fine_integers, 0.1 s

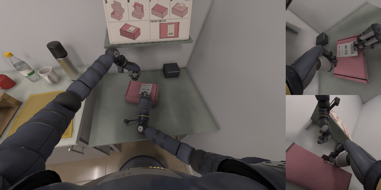R 542 -33 101, 95 -13 -30, 29 -6 96, 0, tips 14 40 124, 24 49 125, 6 51 125, -10 43 56, -22 42 51. L 637 23 152, 0 0 -100, -27 96 0, 0, tips 15 -42 124, 23 -51 125, 6 -50 125, -10 -41 61, -22 -41 55. Base. Head -3 54. Camera 122 -4 671, 59 -3 -81, -5 -100 0
54210,-3268,10067,15212,12907,9768,0,1434,3962,12393,2378,4936,12542,588,5124,12506,-1006,4288,5572,-2208,4187,5096,63720,2307,15209,4284,-31079,-68,0,1485,-4179,12389,2340,-5061,12494,573,-5005,12481,-1004,-4142,6075,-2186,-4063,5507,0,0,0,-525,9427

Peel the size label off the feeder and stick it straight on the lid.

54253,-3249,10063,15216,12915,9762,0,1626,5292,11928,2263,4554,12407,531,4480,12178,-1016,4313,5549,-2171,4191,5108,63784,2319,15182,4305,-31080,-42,0,1506,-4556,12275,2278,-4766,12376,588,-4769,12355,-1010,-4145,6089,-2107,-3993,5440,5,-1,1,-544,9434
